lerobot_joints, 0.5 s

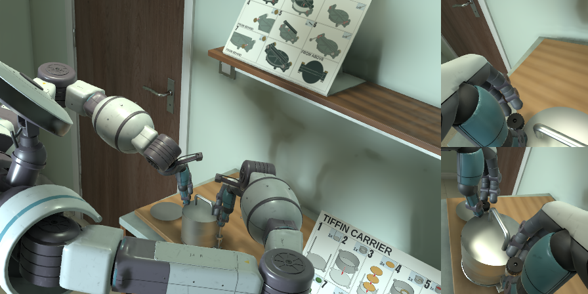R joints 107 44 -85 103 94 -52 8, 699 -19 992, -21 15 -97, 61 80 -1, 30, tips 21 33 152, 34 84 155, 9 84 154. L joints 120 43 -102 123 52 -98 141, 682 136 993, 21 -16 -96, -57 -82 1, 32, tips 21 -32 153, 34 -84 154, 9 -85 155. Torso joints 456. Base. Camera -379 -1217 2075, 58 66 -47, 77 -63 7
{"right_j1.pos": 107.0, "right_j2.pos": 43.7, "right_j3.pos": -85.3, "right_j4.pos": 103.2, "right_j5.pos": 93.5, "right_j6.pos": -52.4, "right_j7.pos": 8.2, "right_grip.pos": 25, "right_thumb_x.pos": 20.8, "right_thumb_y.pos": 33.4, "right_thumb_z.pos": 152.4, "right_index_x.pos": 33.6, "right_index_y.pos": 83.8, "right_index_z.pos": 154.5, "right_middle_x.pos": 9.2, "right_middle_y.pos": 83.8, "right_middle_z.pos": 153.9, "left_j1.pos": 119.9, "left_j2.pos": 42.8, "left_j3.pos": -102.4, "left_j4.pos": 123.2, "left_j5.pos": 52.5, "left_j6.pos": -98.2, "left_j7.pos": 141.1, "left_grip.pos": 27, "left_thumb_x.pos": 20.6, "left_thumb_y.pos": -31.8, "left_thumb_z.pos": 152.9, "left_index_x.pos": 33.6, "left_index_y.pos": -84.4, "left_index_z.pos": 154.4, "left_middle_x.pos": 9.4, "left_middle_y.pos": -84.9, "left_middle_z.pos": 154.7, "t1.pos": 455.7, "forward.pos": 0.0, "left.pos": 0.0, "turn_left.pos": 0.0}

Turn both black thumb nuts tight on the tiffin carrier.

{"right_j1.pos": 106.9, "right_j2.pos": 43.7, "right_j3.pos": -85.2, "right_j4.pos": 103.2, "right_j5.pos": 93.6, "right_j6.pos": -52.5, "right_j7.pos": 8.1, "right_grip.pos": 26, "right_thumb_x.pos": 21.8, "right_thumb_y.pos": 32.4, "right_thumb_z.pos": 153.4, "right_index_x.pos": 33.6, "right_index_y.pos": 84.0, "right_index_z.pos": 154.6, "right_middle_x.pos": 9.2, "right_middle_y.pos": 83.8, "right_middle_z.pos": 154.0, "left_j1.pos": 119.9, "left_j2.pos": 42.4, "left_j3.pos": -102.5, "left_j4.pos": 122.9, "left_j5.pos": 52.8, "left_j6.pos": -98.9, "left_j7.pos": 141.0, "left_grip.pos": 27, "left_thumb_x.pos": 21.3, "left_thumb_y.pos": -31.4, "left_thumb_z.pos": 153.0, "left_index_x.pos": 33.6, "left_index_y.pos": -83.4, "left_index_z.pos": 154.4, "left_middle_x.pos": 9.4, "left_middle_y.pos": -82.9, "left_middle_z.pos": 154.7, "t1.pos": 455.6, "forward.pos": -0.1, "left.pos": 0.0, "turn_left.pos": 0.0}
